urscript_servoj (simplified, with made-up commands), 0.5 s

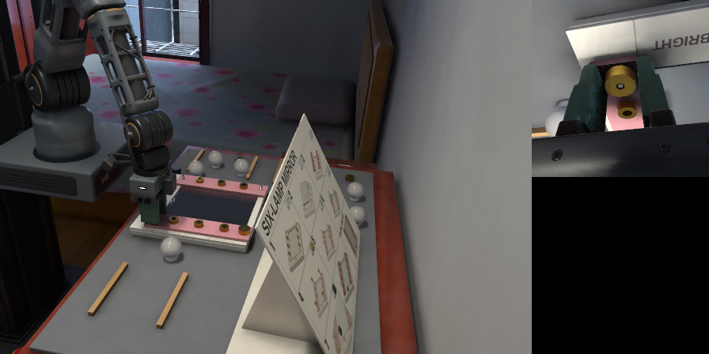R joints 31 23 127 0 30 -32, 361 -182 54, 0 0 -100, -2 100 0, 29. Torso joints 440. Base. Camera 716 -966 599, -13 87 -47, 98 18 6
servoj([0.5436, 0.4052, 2.2247, -0.0012, 0.5160, -0.5634])
rq_move(176)
set_torso([0.440])
set_base([0.000, 0.000, 0.0000])

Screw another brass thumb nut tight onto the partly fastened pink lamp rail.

servoj([0.5442, 0.4082, 2.2204, 0.0010, 0.5221, -1.7424])
set_base([0.000, 0.000, 0.0003])
